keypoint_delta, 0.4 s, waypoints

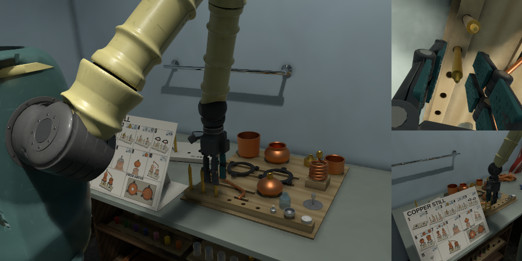R 32 525 1005, -1 100 -1, 55 1 83, 36. Camera 1397, -2 34 94, 100 6 0

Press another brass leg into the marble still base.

R500508500501501500501500500
